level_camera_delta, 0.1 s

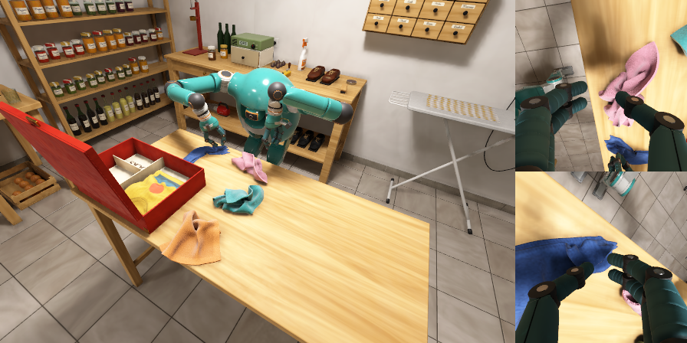R -162 662 1031, 36 93 5, 92 -36 11, 17, tips 0 -18 146, 12 16 147, -12 16 147. L 90 575 909, 0 100 1, -65 1 -76, 35, tips 0 27 145, 12 -25 147, -12 -26 147. Base. Camera 714, 3 63 78, 100 -5 0

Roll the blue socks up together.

R503500500499500506501t500500500i500500500m500500500 L500500500500500500499t500500500i500500500m500500500 B500500500
